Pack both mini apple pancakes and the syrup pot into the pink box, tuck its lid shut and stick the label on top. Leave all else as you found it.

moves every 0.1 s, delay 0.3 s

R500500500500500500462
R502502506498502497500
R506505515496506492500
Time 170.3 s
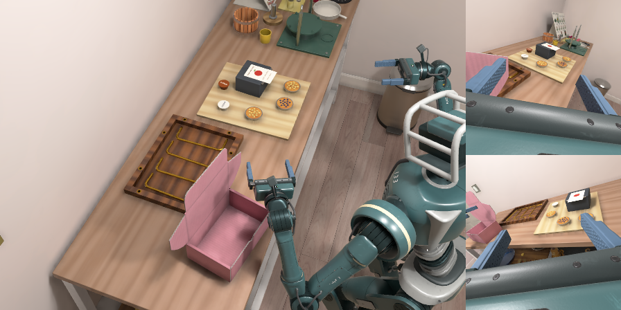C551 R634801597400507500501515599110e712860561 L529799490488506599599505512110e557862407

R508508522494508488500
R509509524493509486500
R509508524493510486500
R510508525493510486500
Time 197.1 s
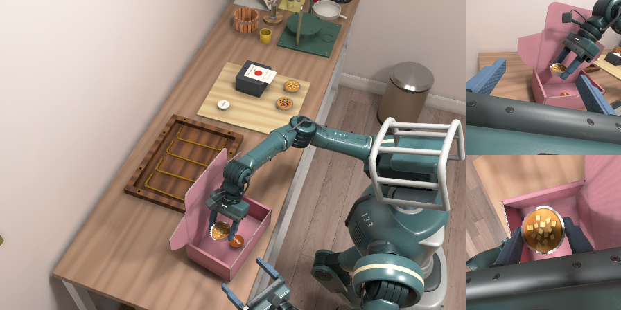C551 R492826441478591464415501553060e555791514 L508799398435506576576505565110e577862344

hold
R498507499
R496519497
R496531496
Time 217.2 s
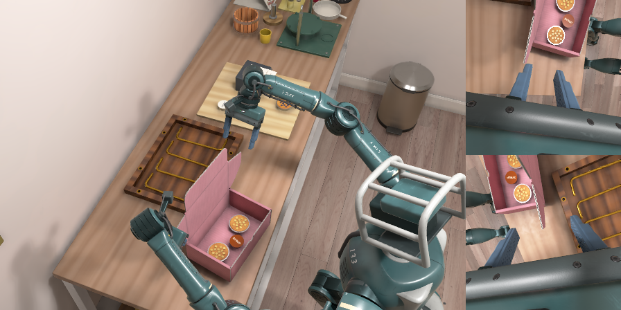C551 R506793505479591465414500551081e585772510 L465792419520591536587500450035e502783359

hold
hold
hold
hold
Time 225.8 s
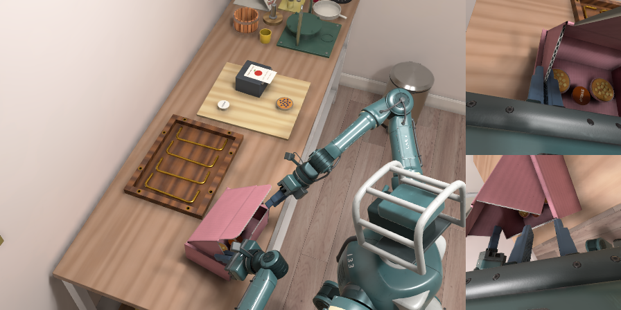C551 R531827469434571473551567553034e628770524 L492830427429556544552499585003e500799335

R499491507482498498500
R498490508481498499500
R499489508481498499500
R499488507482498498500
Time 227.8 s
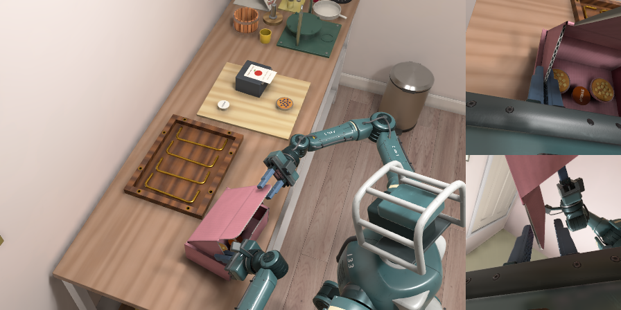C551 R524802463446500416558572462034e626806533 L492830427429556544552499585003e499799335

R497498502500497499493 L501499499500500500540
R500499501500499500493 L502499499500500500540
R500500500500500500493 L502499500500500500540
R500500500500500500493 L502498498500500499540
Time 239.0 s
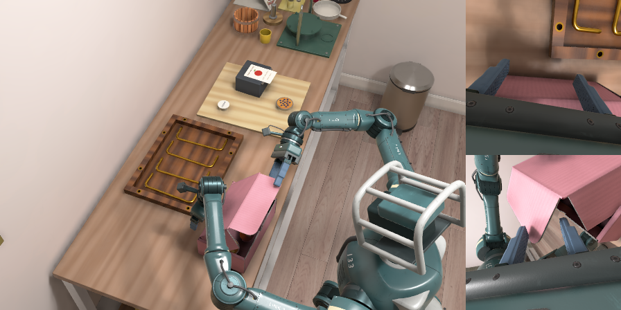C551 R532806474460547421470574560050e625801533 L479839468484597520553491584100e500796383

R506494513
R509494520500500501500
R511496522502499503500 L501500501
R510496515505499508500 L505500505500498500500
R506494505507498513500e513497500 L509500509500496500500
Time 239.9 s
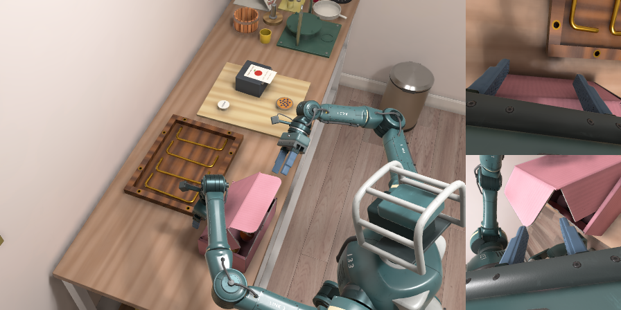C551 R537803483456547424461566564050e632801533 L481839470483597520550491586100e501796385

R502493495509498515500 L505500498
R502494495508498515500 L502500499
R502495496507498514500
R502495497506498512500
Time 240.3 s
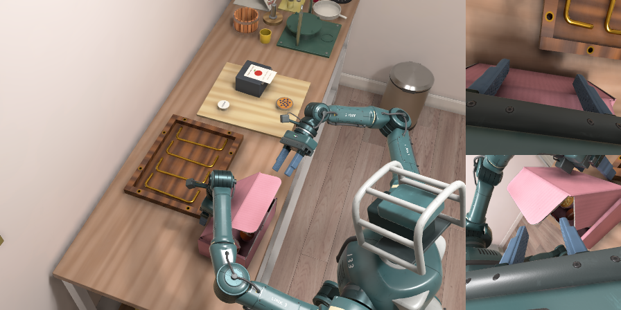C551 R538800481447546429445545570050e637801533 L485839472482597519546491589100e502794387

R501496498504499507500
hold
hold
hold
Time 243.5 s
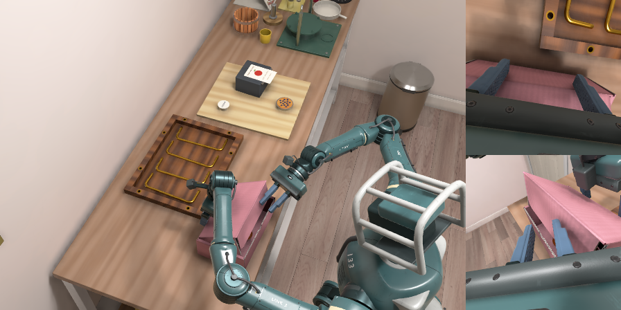C551 R526820462430533436432497573029e630810534 L486838472482596519545491589100e502794387

R502513500502501503500
R503513500501500502500
R503512500
R503511500500501500500
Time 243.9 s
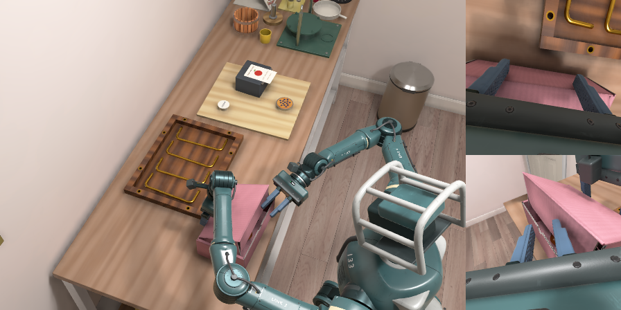C551 R528825461428529437432489573029e632812533 L486838472482596519545491589100e502794387

R505509498
R508505497
R510501497
R509498496
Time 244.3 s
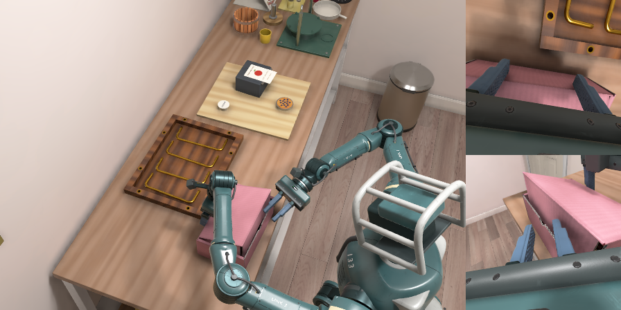C551 R530830460427528437432487573029e634815533 L486838472482596519545491589100e502794387

R506499497
hold
hold
hold
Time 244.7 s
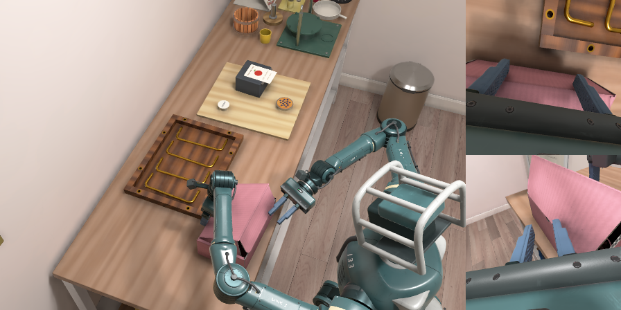C551 R534830458427528438433487573030e637814533 L486839472482597519546491589100e502794387

R497496501 L499500500501500503500
R496492502 L499500501503500506500
R495490502 L500499500503501507500
R495491503e497493501 L500499500503501508500
R494493503e497496501 L499499500504500509500
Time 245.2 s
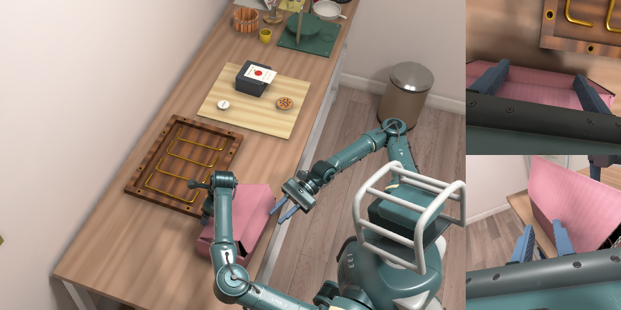C551 R534830459427529438433488573029e637813533 L486839472480596519546491589100e501794387

R493496503e495500500 L499499501504500509500
R493498503e495501500 L499500501504501508500
R493499504e495500500 L500500500504501508500
R493498504 L500501500503500507500
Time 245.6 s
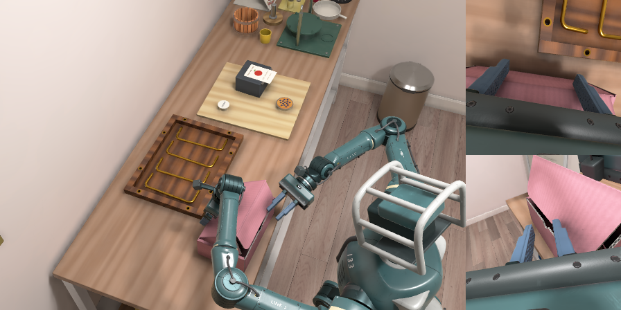C551 R532826460427529438433488573029e636812533 L485838472469592525547492588100e500793383

R493498503 L500502501503500505500
R495498502 L500503501502500503500
hold
hold
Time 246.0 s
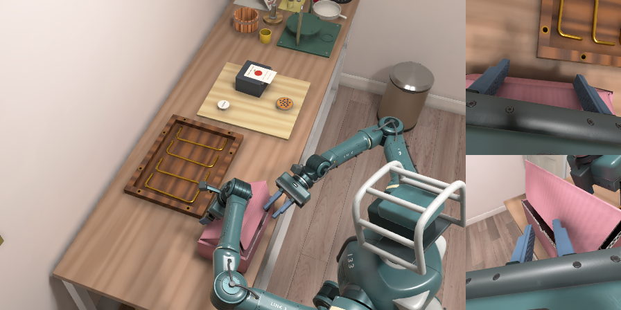C551 R529826461428529437432488573029e634812534 L485837472459586530548493588100e500792381

R499500500 L500503500501500505500
R499502499 L500503500503500508500
R499505498 L500502500505500510500
R500507497 L499502500505500511500
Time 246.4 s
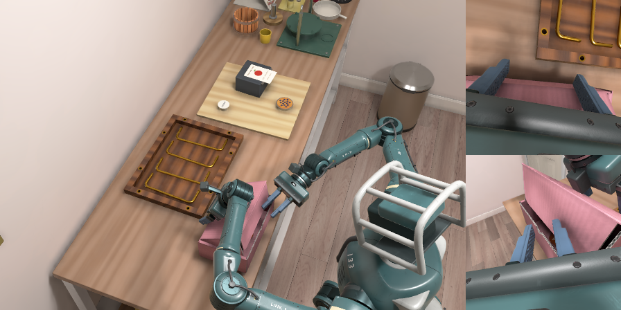C551 R528825461428529438432488573029e633812533 L485837473457585531548492587100e500792381

R501507497 L499502501505500511500
R501506497 L500502501505500512500
R501504496 L500503501505500511500
R502501496 L500504501504500509500
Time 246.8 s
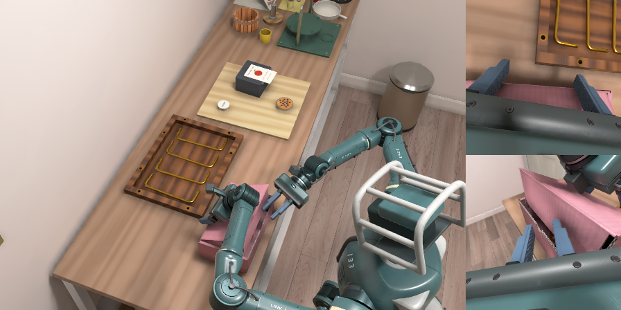C551 R528828461427529438433488573029e633813533 L485836473448577535549493587100e499791379

R503499497 L500504500503500507500
R505499498 L500504500502500505500
R508498497 L500504500
R511498497
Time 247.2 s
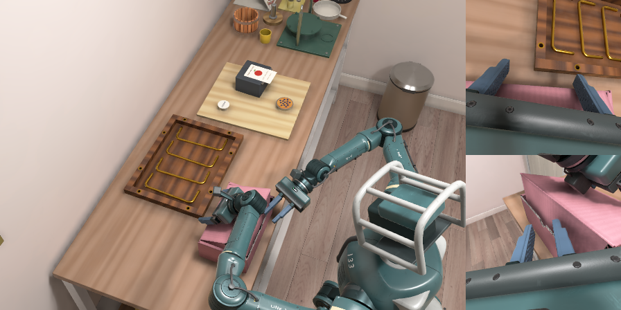C551 R530830459428529438433488573029e634813533 L485835473438568540550494587100e499792378

R512498498
R510498499
R506498499
hold
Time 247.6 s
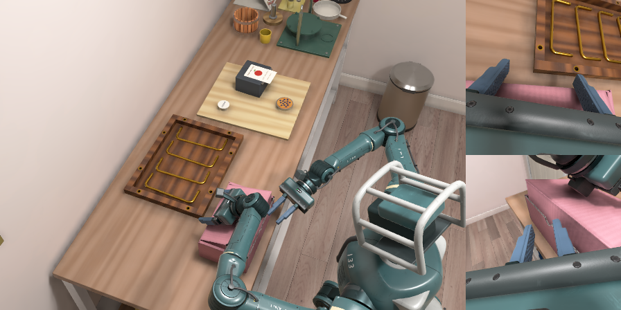C551 R533829458427529438433488573030e636812533 L485835473436564541550494587100e499792378

hold
hold
R504496512 L500493499497499497500
R508490524 L502483498495498494500
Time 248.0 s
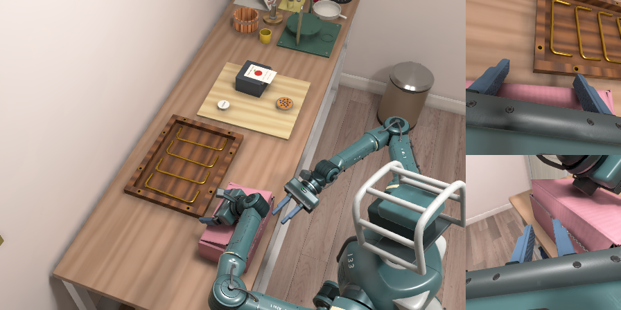C551 R536829458427529438433488573030e639812533 L485835473435564542550494587100e499792378

R512485534501500500500 L513477494494497491500
R512484540502501500500 L525481488493497489500
R506487545505503499500 L534485484492496488500
R499493549509505499500 L539489481492496487500
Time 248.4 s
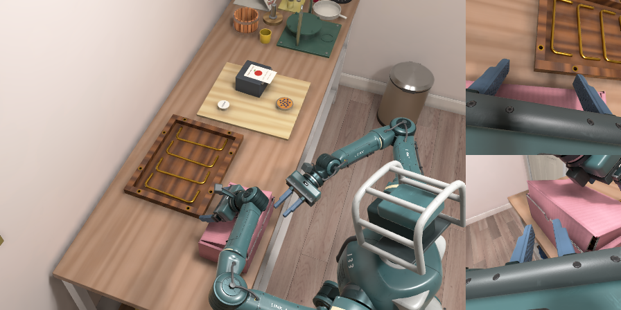C551 R538826465427529438433488573030e644812533 L486830472439570537548495588100e500790379

R492499549512507498500 L540491480492496487500
R487504549514509497500 L539492481492496487500e505488504
R486505549515510497500 L533500484493497489500
R487505549516510497500 L526510488494497491500
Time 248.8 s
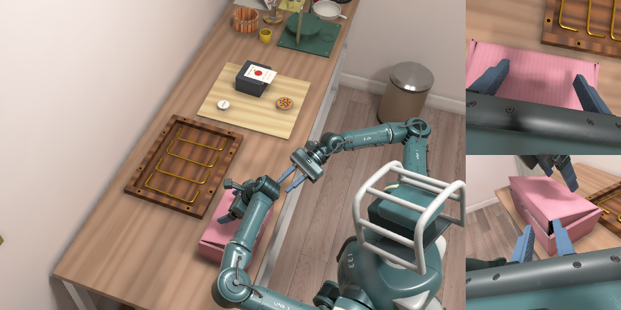C551 R540821485424536445437481575030e655810531 L501824465451584525542497591100e502784380

R490505550516510497500 L515517493496498494500
R494505550515510498500 L507519497
R497504550515510498500 L503519499500500499500
R499503551516510497500 L501516499500500499500
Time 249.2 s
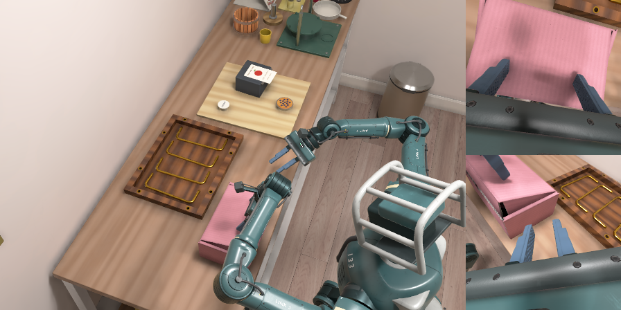C551 R534823507420550466447466577030e653809531 L514826458464592515538500593100e503782381

R500503551516510497500 L500513499
R502503551515510497500e500496501 L500511500
R504502551515510497500e500496501
R505501551516510498500e499498501 L500501500
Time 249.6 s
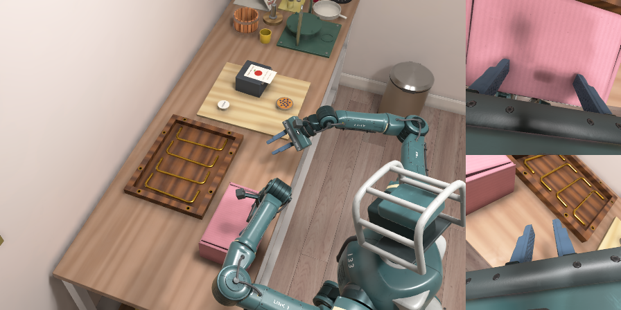C551 R533825529419558491456450575030e652808531 L515833458465593514538500593100e502785382

R506501551515510497500e498500500 L500490500
R506501552515510497500e497500502 L499478500500501500500
R507500551516510497500e496500502 L498471499500505500500
R507500551516510498500e495500502 L496474497500509500500
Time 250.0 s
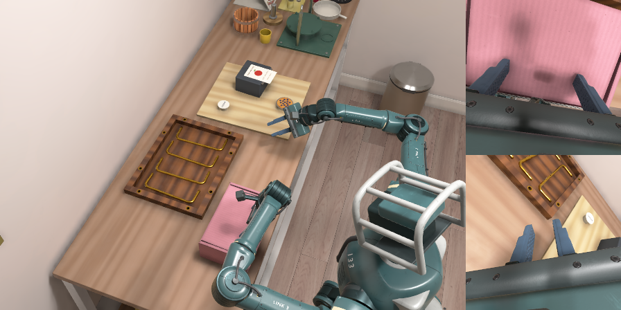C551 R535826551422560517464435567030e652807531 L515834457465593514538500593100e501787382

R507500551515510498500e494501502 L495483497501514500500
R507500551515510497500e492501502 L494492496501517500500
R507500550516510497500e490501502 L493496495500518500500
R507500550515510497500 L493498495500518500500
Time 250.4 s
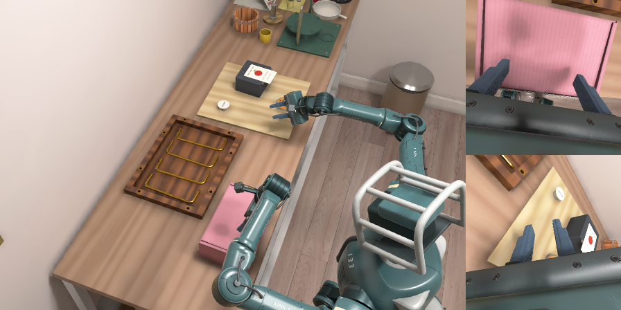C551 R538826574429556541470422555030e650807532 L514823457467593518547499589100e502782379

R508499550515510498500 L494499496501518501500
R508501550515509498500 L494498496501518500500
R506506545514508498500 L494498495501518500500
R503513537511507498500 L494498495501518500500
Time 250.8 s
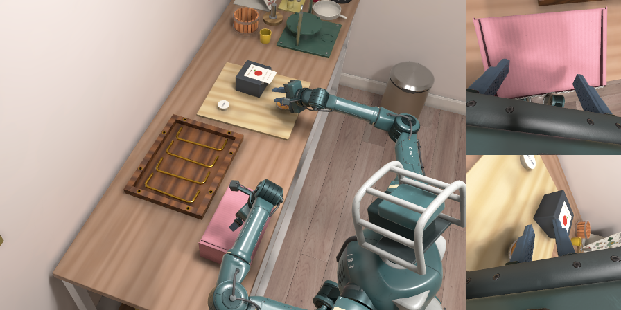C551 R542826596439548563474412540030e645807533 L511821455473592527569499573100e500784372

R500518523506504499500 L494498495500518500500
R498520511502502500500 L494498494500518500500
R498514504 L494499494501518500500
L494499495501517500500
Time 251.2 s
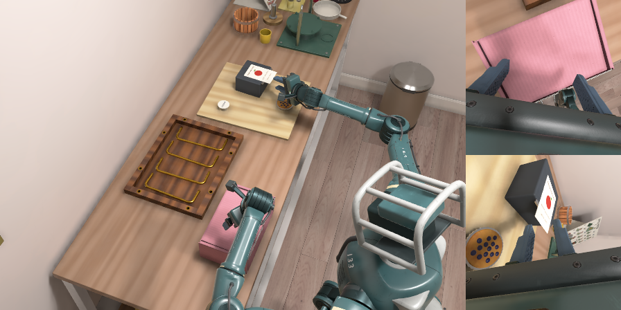C551 R544829614448536577474407526030e638810533 L509820453481592535586499551100e498788364

L494498494501518500500
L494498494501518501500
L494498494501518501500
L495498494500518500500
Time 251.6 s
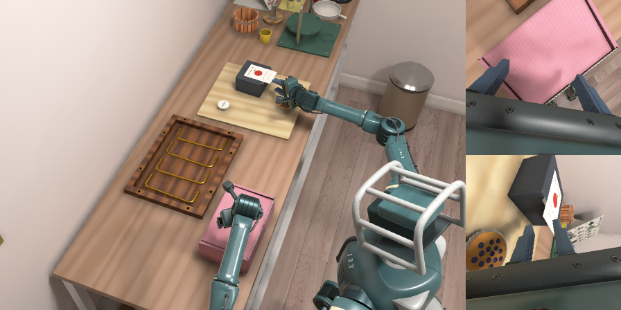C551 R543834616448535578475407526030e636812533 L506820450491591539597499526100e497792359

L495498494500518500500
L495498494501518500500
L494498494501518500500
L494498494500518500500
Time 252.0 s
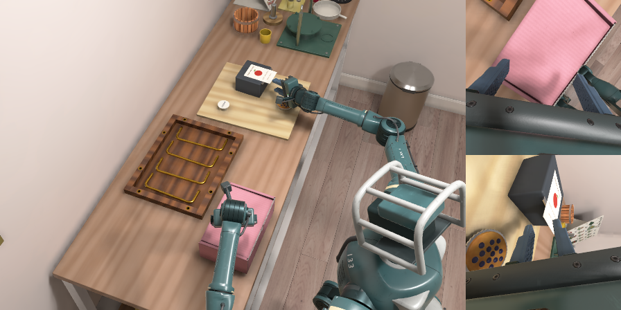C551 R543834616448536578475407526030e636812533 L504819448501591541600499499100e496795355

L495499494500516500500
L496499495501514500500
L497499497501508501500
hold
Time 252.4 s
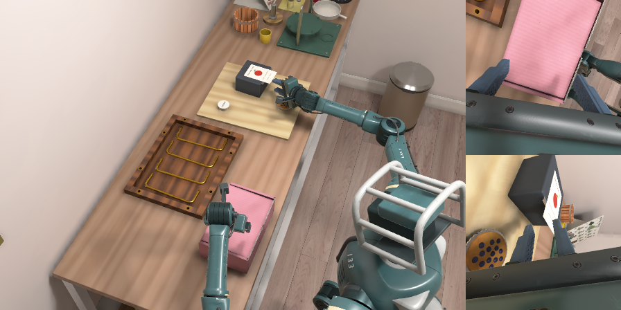C551 R543834616448536578475407526030e636812533 L501818445512591540596499472100e496797353

hold
R496503509
R493505518
R490505520 L500500500
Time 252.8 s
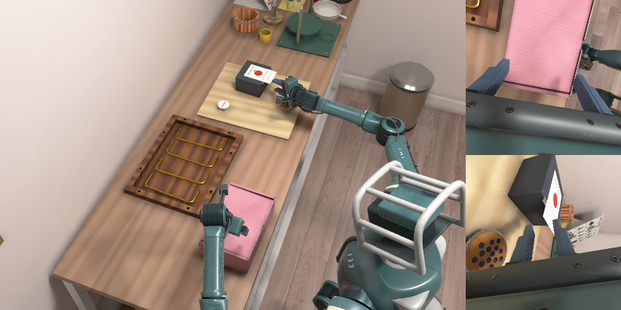C551 R543834616448536578475407526030e636812533 L500818444516590540593501462100e496798353

R490503518
R490501515
R491500512
R495500507
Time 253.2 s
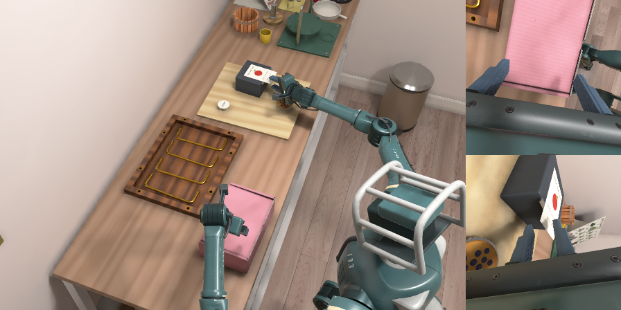C551 R540836623448536578475407526030e629813533 L500818444516590540593501462100e496798353

hold
hold
hold
R499498500500500500470 L500500500500500500493
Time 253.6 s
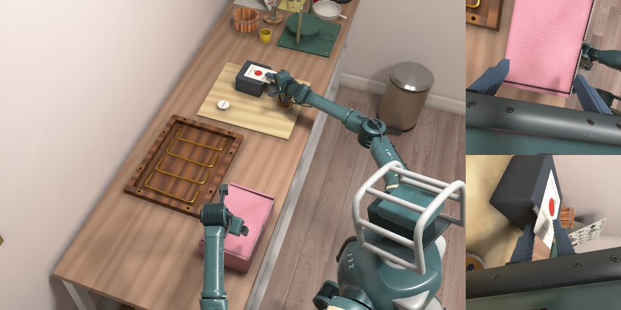C551 R537836627448536578475407526030e620813532 L500818444516590540593501463100e496798353

R499495501
R499493501 L500500500500500500493
R499494501
R498494501 L500500500500500500493
R498495500
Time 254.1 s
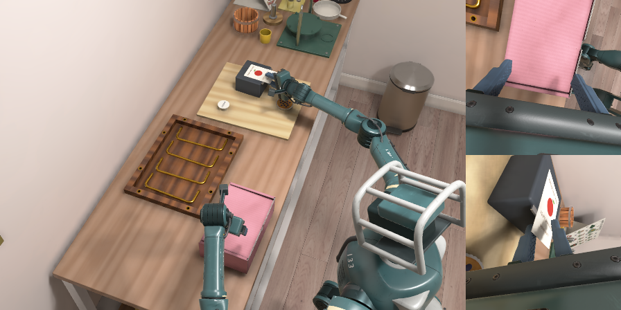C551 R537835627448535578475407526020e619812532 L500818444515590540593501463093e496798353

L500500500500500500493
hold
L500500500500500500493
R500498500
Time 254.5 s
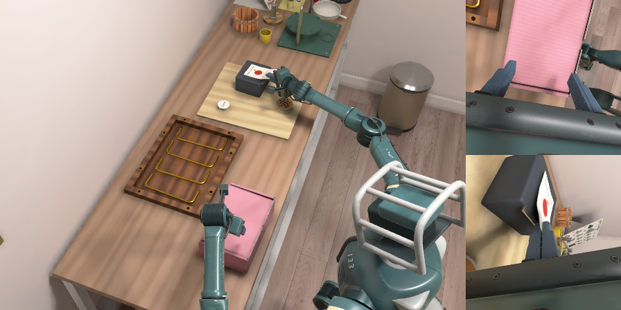C551 R536832627449535578475407526000e619811532 L500817444515590540593501463081e496798353

R499493501 L500501500500500500493
R498485501
R498477500 L500500500500500500493
R500470500
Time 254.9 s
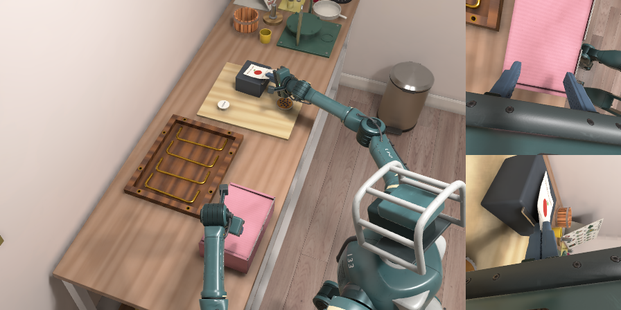C551 R536832627448536578475407526000e618811532 L500817444515590540593501463067e496798353

R501464498500499500500 L500500500500500500493
R500462492500497500500 L500500500
R497471475500493500500e524488503 L500500500500500500493
R493484458501488500500e536494504 Le500496500
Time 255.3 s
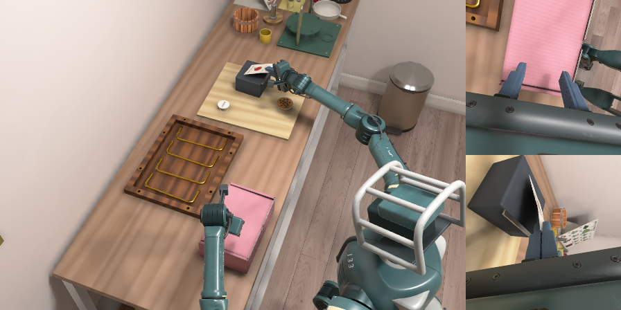C551 R535822628448535578475407526000e617807532 L500818444515590540593501463053e496798353

R492495450501485500500 L500499500500500500497
R490500447501483500500 L500499500
R489502445501483500500
R489502445501483500500
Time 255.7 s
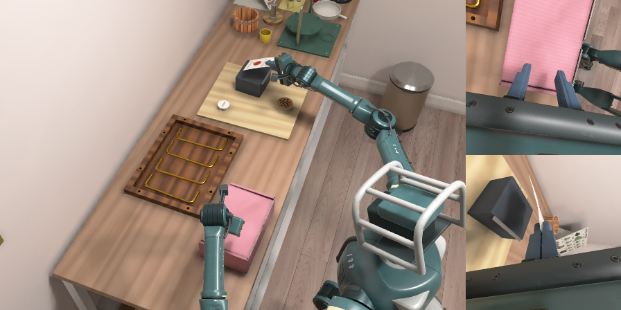C551 R534810617441535572472407522000e627802533 L500818444516591540593500462038e496798353

R490501445501483500500
R490502445501483500500
R490502444501483500500
R490501444501483500500
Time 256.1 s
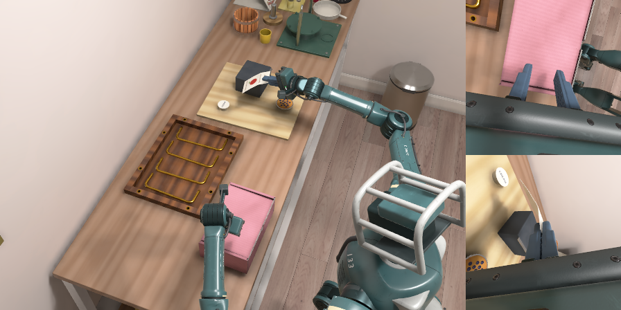C551 R530810594425534556468406513000e639804533 L500818444516590540593500463035e496797353

R491501445501483500500e509498498
R491502445500483500500e505498499
R491501445501483500500e504498499
R492501445501484500500
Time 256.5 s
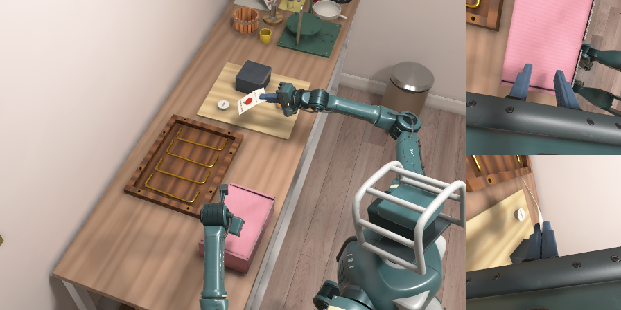C551 R526810570413533537466406503000e646805533 L500818444516590540593500463035e496797353

R492501445501484500500
R492501444501483500500
R492501445501483500500
R493501445501484500500
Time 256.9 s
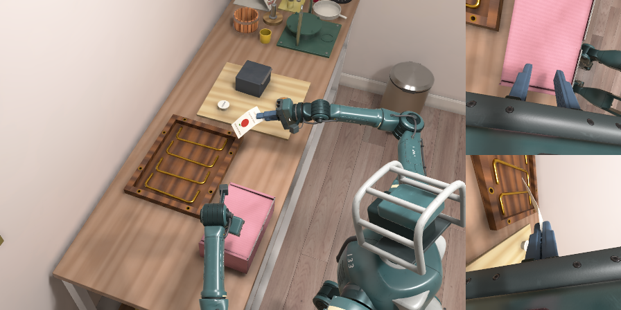C551 R522810546407533515466406493000e648804532 L500818444516590540593500463035e496797353

R493501445501484500500
R493501445501483500500
R494501446501483500500e482497501
R494501446501484500500
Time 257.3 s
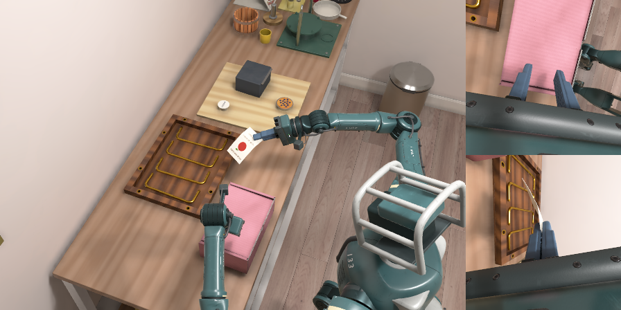C551 R519811522406533492469406484000e645805533 L500818444516590540593501463035e496797353

R494500445501484500500
R494501446501483499500
R495502447501484500500
R496503451500485500500
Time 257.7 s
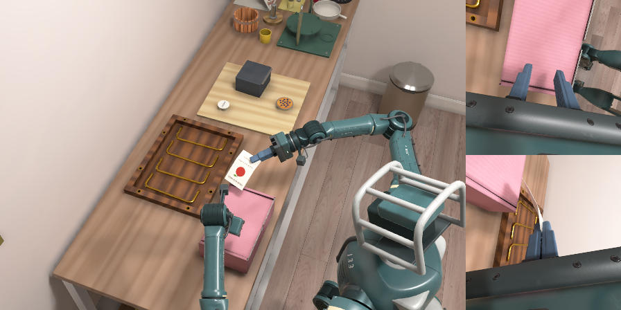C551 R516811498410533470474407475000e637804534 L500818444516590540593501463035e496797353

R497508464500489500500
R498512481500494500500
R499509492
R500503498500499500500
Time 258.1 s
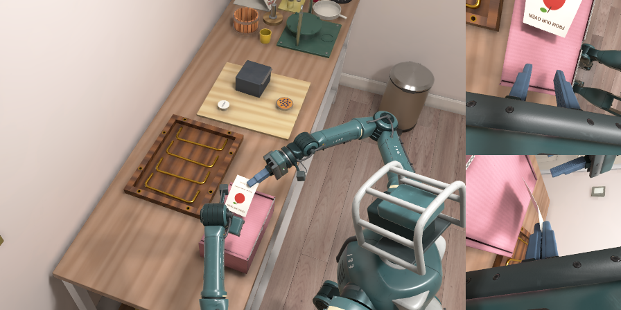C551 R514812475420534450481407468000e625805533 L500818444515590540593501463035e496797353

hold
hold
hold
hold
